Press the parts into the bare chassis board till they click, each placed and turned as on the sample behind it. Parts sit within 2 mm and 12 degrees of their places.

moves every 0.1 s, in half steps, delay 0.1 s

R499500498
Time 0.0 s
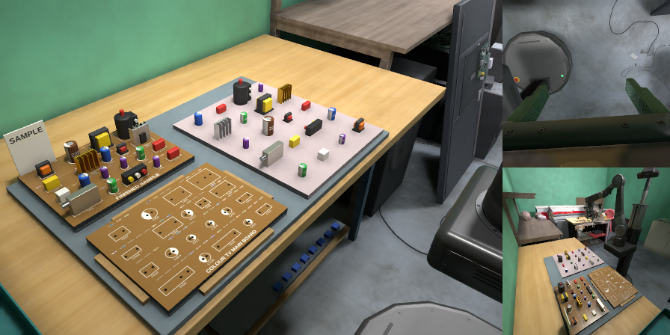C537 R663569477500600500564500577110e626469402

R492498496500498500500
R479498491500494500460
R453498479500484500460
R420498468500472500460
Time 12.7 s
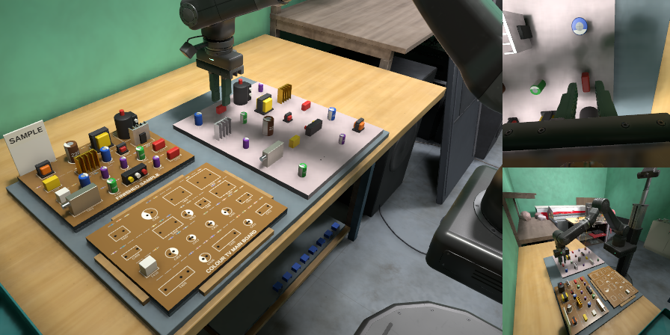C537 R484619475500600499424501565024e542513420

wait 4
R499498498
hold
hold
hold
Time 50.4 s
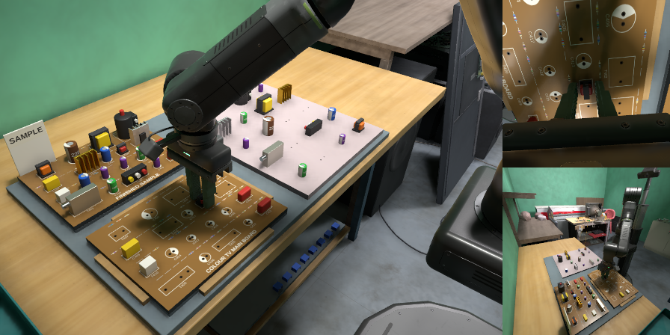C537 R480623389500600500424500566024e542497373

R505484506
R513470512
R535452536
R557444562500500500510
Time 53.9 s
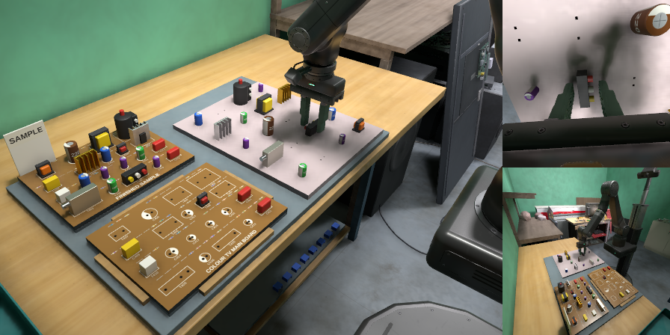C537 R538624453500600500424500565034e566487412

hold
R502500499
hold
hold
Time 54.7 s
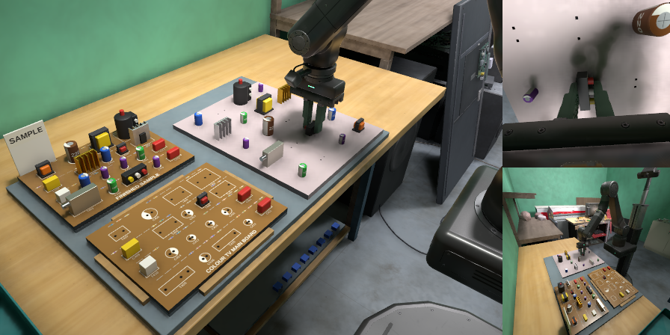C537 R538624453500600500424500565019e566487413

R494440484500516500500
R484426466500534500500
R472446442500558500500
R461476423500578500500
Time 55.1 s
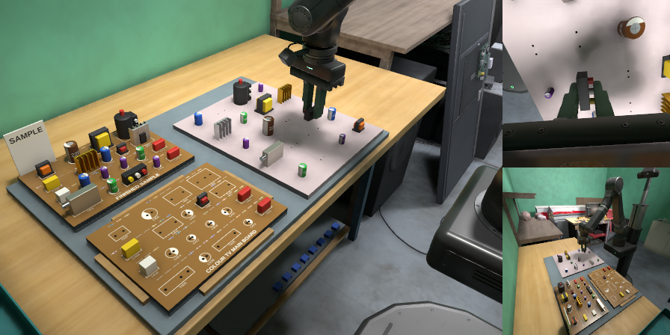C537 R535611448500600500438500578019e572481405

R456492414500586500500
R456496411498588501500
R458498413498590501500
R458500413498592501500
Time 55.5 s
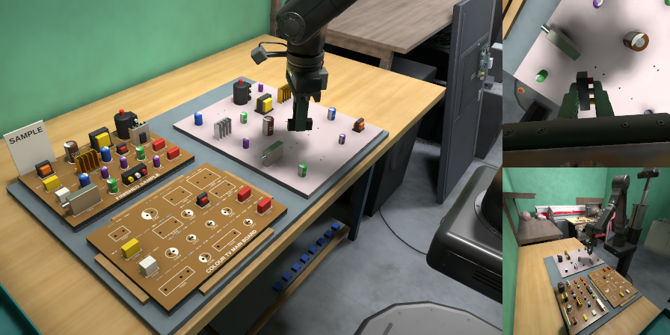C537 R525609429500600500499500600019e571478394

R458500413498592501500
R456500414500590500500
R456498414500590500500
R458498413498590501500
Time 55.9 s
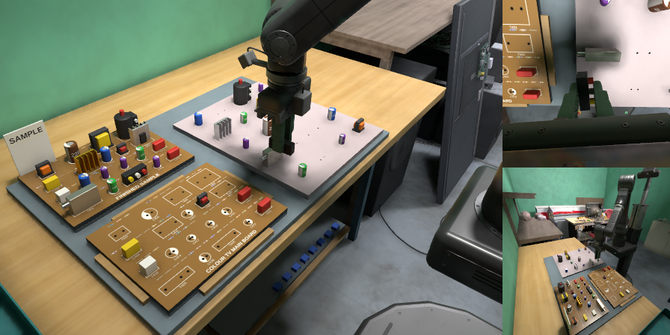C537 R515610410501600500563499578019e567479385

R458498413498590501500
R458500413498590501500
R456500414498592501500
R457498416500592500500
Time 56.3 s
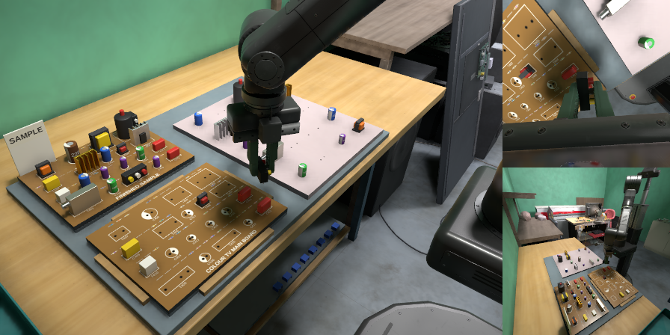C537 R505610390500600500598500520019e564480375

R457500416500590500500
R460510416500588503500
R464532426500576503500
R472550442500560500500
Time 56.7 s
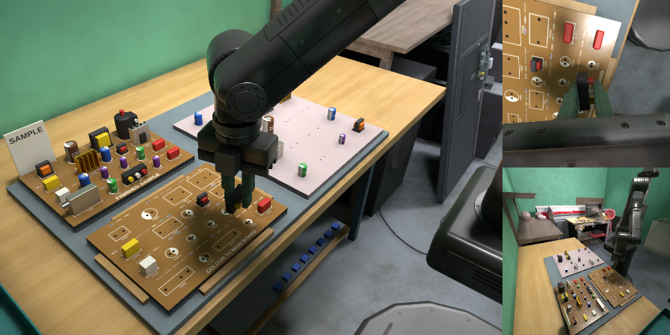C537 R496611372500600500589500454019e559484366

R484546469498536501500
R497532490498514501500
R502514499
hold
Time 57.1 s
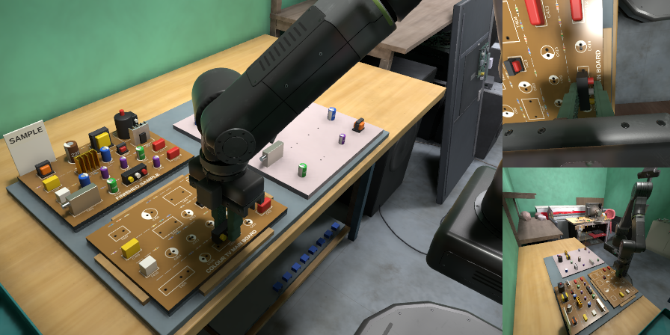C537 R492621366500600500576500435019e551490361

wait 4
R504498502
hold
hold
R501498502500502500500
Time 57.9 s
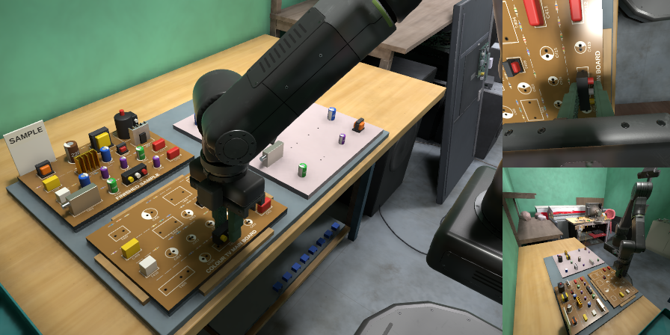C537 R493621366500600500576500435019e551490361

hold
R502502499
R502506499
R503506500
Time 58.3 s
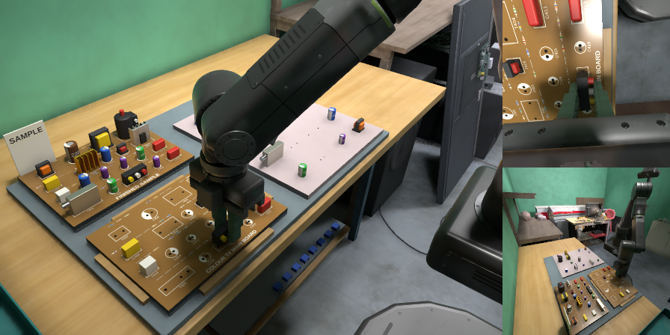C537 R492621366500600500576500435019e551490360

R507504505
R507504505
R503508500
R502518499
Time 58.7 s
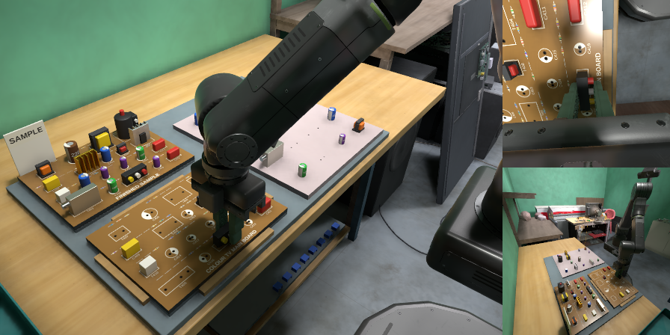C537 R493622366500600499576500435019e550491361

R500526500
R503528500
hold
hold
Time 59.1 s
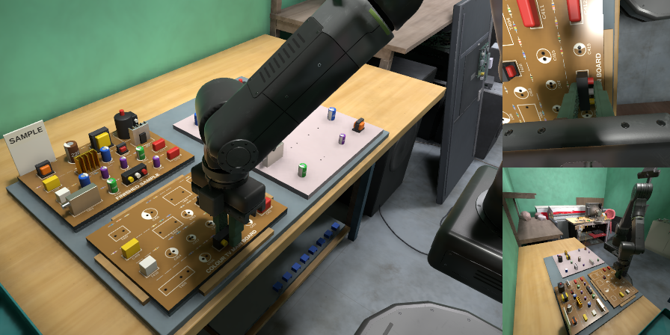C537 R493624366499600500576500435019e549492360

R503516500
R503506500
R503500500
R501496502
R501494502
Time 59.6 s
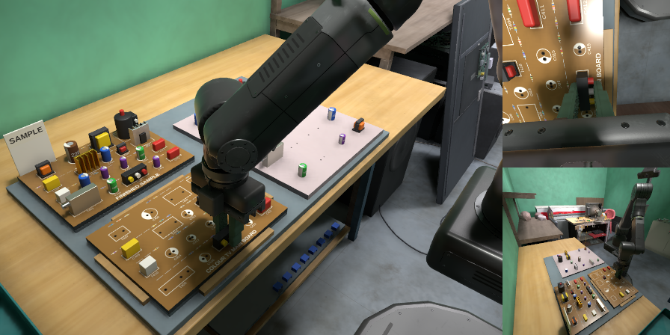C537 R493624366500600500576500435019e549492360

hold
hold
R503496500500500500510
hold
R503498500
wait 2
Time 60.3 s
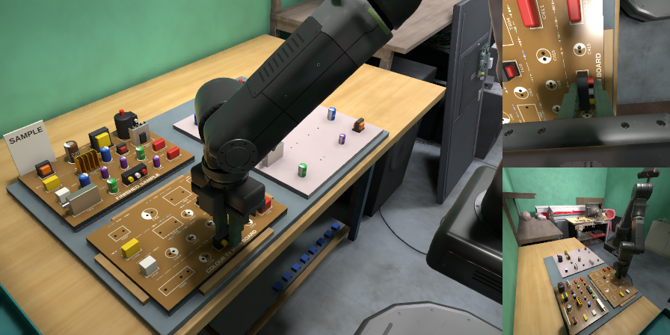C537 R493624366500600500576500435029e549491360

R501496502
R501484502
R502468506
R505456527
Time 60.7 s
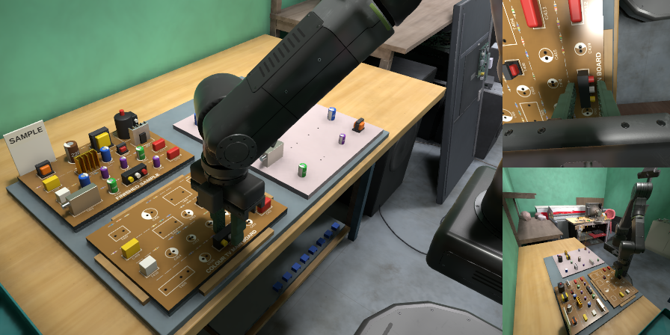C537 R493621366500600500576500435029e550491360

R507454554500500500497
R510470589
R511488612
R513498620
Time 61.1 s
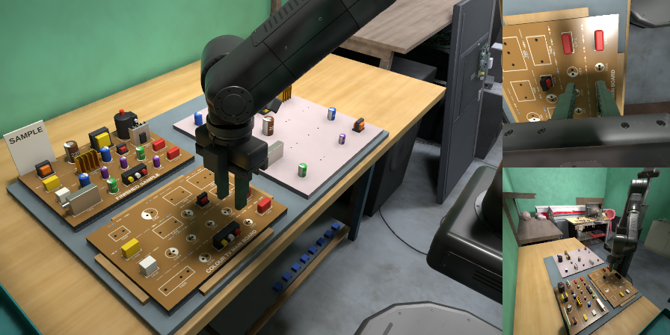C537 R494614381500600500576500435026e555486368

R513500623
R513500623
R513498623
R514498622
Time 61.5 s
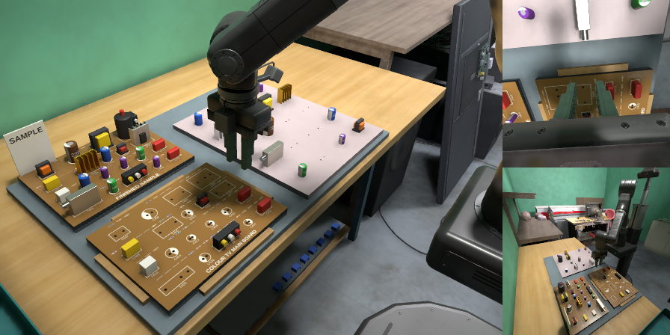C537 R496614408500600499576500435026e554487382

R513500617
R510506599
R508512574
R506520542
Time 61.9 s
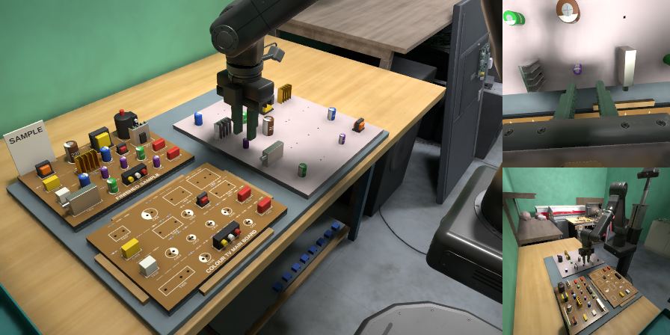C537 R499615432500600499576500435026e554490395

R504522515
R501514502
hold
hold
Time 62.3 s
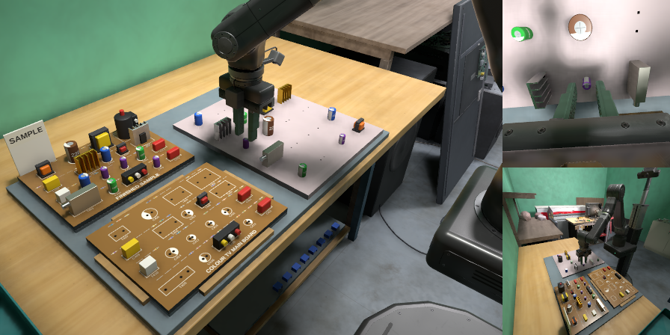C537 R499619436500600500576500435026e551493399

hold
hold
R502498499
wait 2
R503510497
R503520497
R502524499
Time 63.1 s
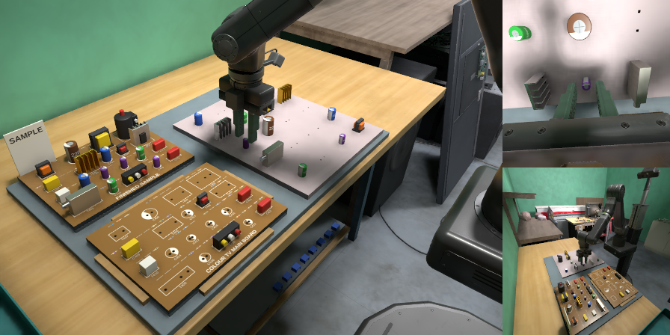C537 R499620435500600500576500435026e551493399

R502520499
R503512500
R503504500500500500473
hold
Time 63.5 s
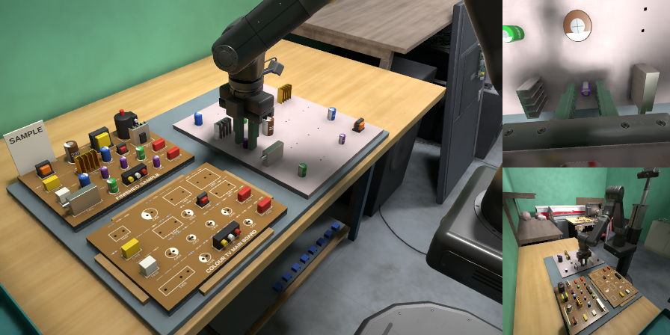C537 R499624435500600500576500435026e549495400

R502500499
hold
R502496499
R502484499
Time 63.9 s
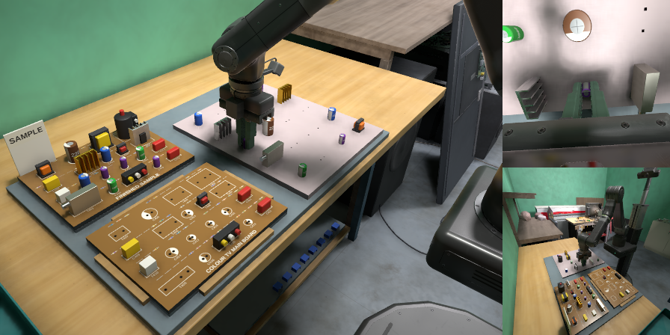C537 R499624435500600500576500435011e548495400

R500466497
R496448480
R488440455
R477458420
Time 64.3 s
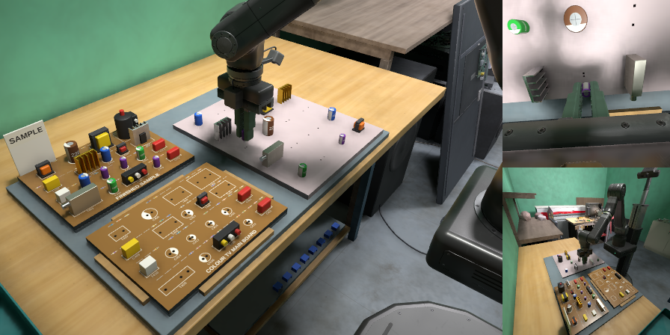C537 R498616432500600500576500435011e552492397

R468484394
R463498382
R462498378
R462498378
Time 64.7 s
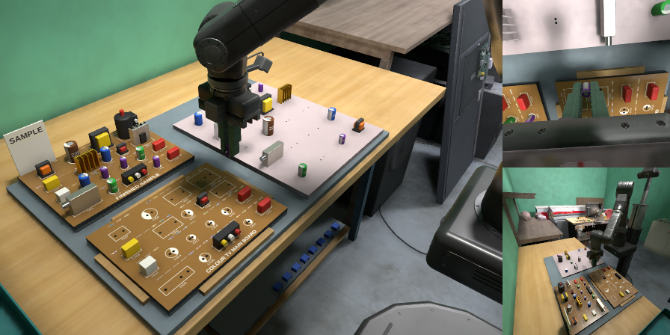C537 R491612409500600500576500435011e552489385

R463500379
R463500379
R464502381
R472518398
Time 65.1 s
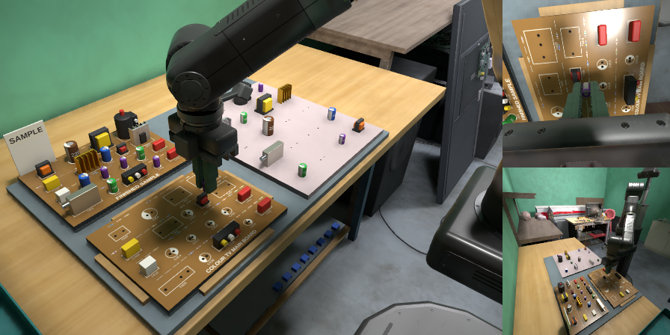C537 R482612381500600500576500435011e549491371

R478534422
R487536456
R497528484
R502514499
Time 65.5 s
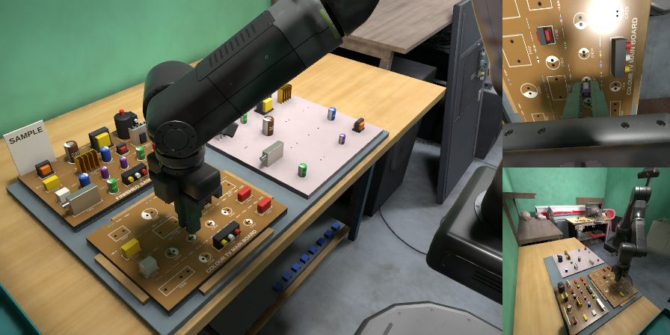C537 R477619367500600500576500435011e544496362

hold
hold
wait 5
R503502500
R503506500
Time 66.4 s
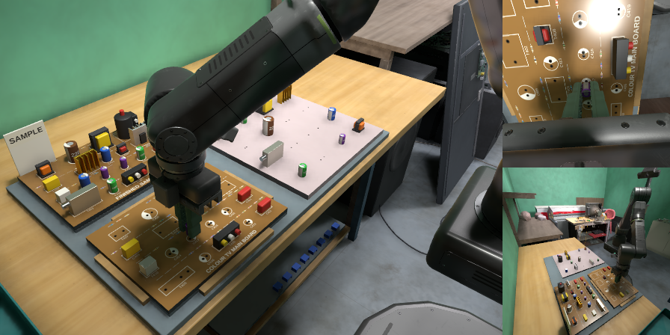C537 R477621367500600500576500435011e543497361

R504506502
R505504503
R504508502
R503514500
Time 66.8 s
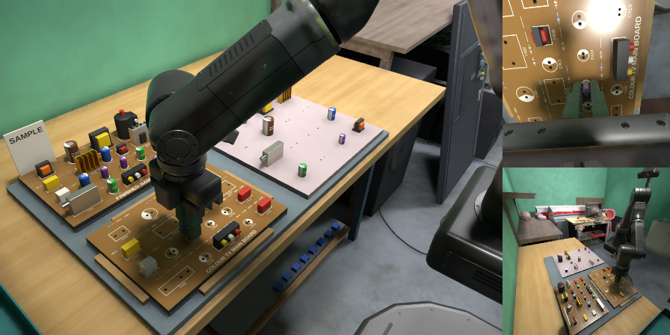C537 R477622367500600500576500435011e543497361

R503524500
R503532500
R503528500
hold
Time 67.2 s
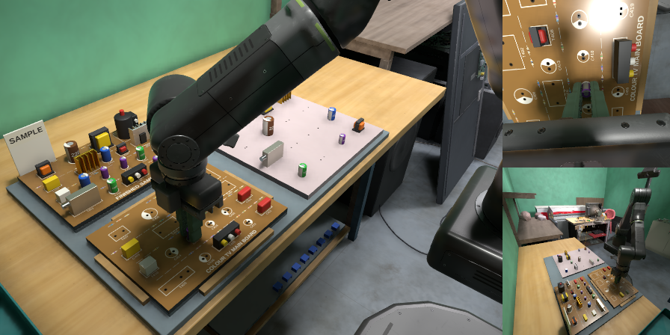C537 R477623367500600500576500435011e541499361

hold
R503518500
R503506500
R503500500
R503496500
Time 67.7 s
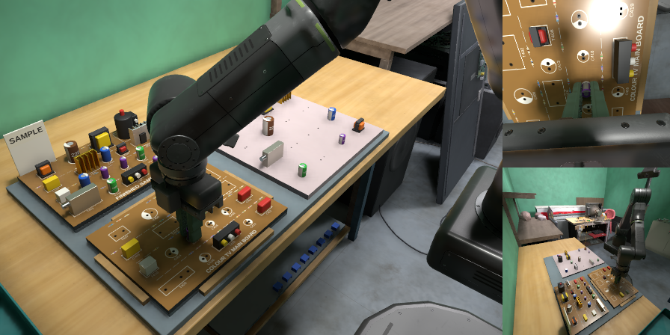C537 R477623367500600500576500435011e542498361

R503494500
hold
hold
R503496500500500500510
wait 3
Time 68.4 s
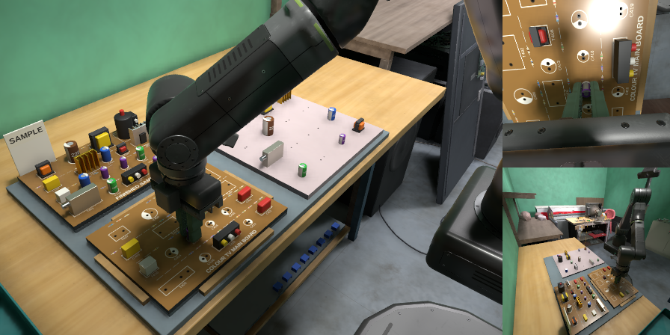C537 R477623367500600500576500435011e542498361

hold
R503496500
R505484503
R511466509
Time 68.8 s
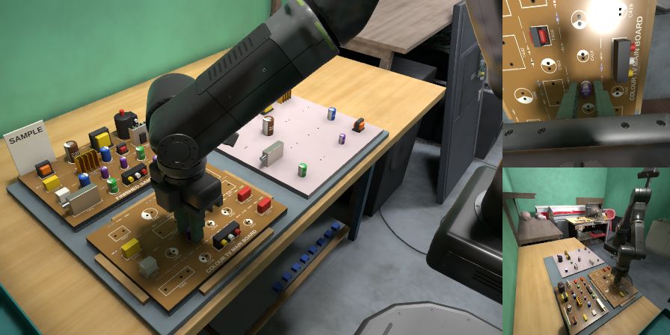C537 R477623367500600500576500435021e542498361

R533446530
R557436554500500500506
R577454576
R588482585
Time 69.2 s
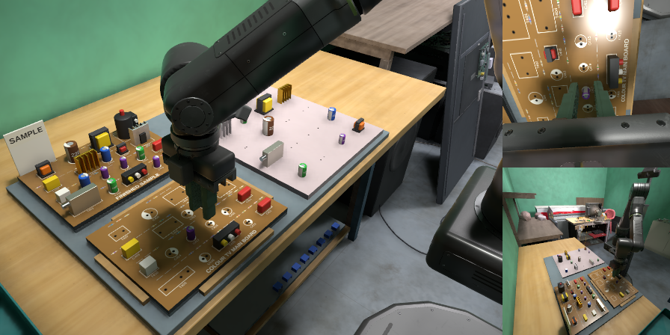C537 R484612374500600500576500435021e551490365

R593496589
R593498589
R593498589
R592498590
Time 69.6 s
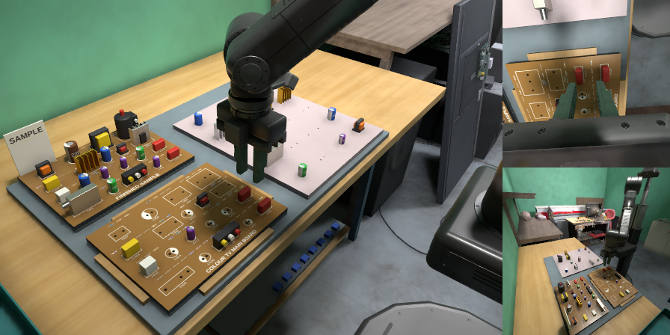C537 R504610393500600500576500435027e562481375

R593498591
R593500591
R593500589
R593500589
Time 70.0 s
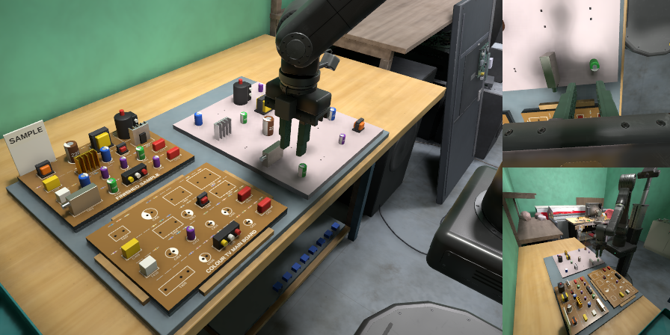C537 R524610413500600499576500435027e571477385

R592500590
R589502587
R577518576
R562536560
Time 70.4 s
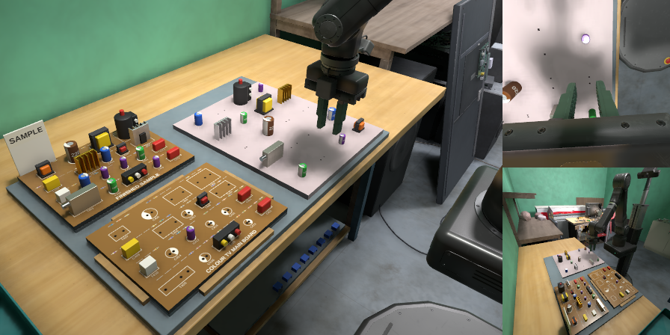C537 R545610432500600499576500435027e580475395

R534538534
R512530514
R503516503
hold
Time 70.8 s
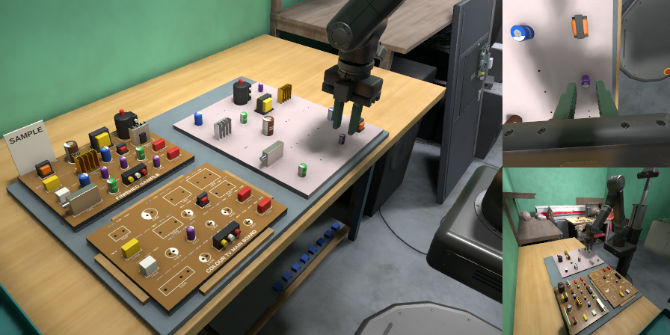C537 R553618441500600500576500435027e577478404

hold
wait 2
R499500498
hold
R500500497
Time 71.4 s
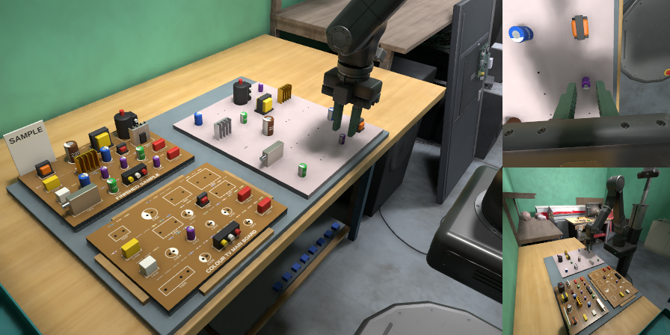C537 R553618441500600500576500435027e577478404

hold
hold
hold
R502510499
R503520500
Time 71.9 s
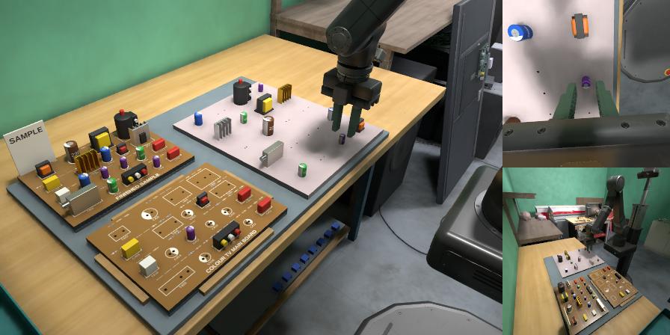C537 R553618441500600500576500435027e577478404

R503524500
R500520500
R500512500
R502506499500498500473
